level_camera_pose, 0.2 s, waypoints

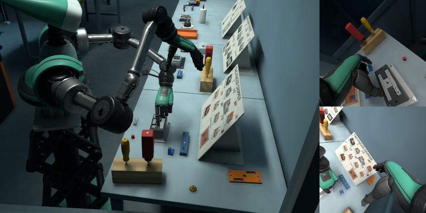R 81 463 949, 0 100 0, 96 0 28, 96, tips 15 -12 123, 21 106 124, 4 106 125, -13 107 122, -28 104 102. L 6 769 1076, 1 100 -1, 18 1 98, 63, tips 15 7 124, 15 -99 125, 7 -43 74, -10 -40 66, -21 -39 59. Base. Camera 883, 0 55 83, 100 0 0
R520616487500600500596500528096t500500500i500500500m500500500r500500500l500500500 L502692519501600499518501598063t500500500i500500500m500500500r500500500l500500500 B500500500

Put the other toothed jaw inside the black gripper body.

L494691525501600499516501599044t500487500i500514500m499500500r500500499
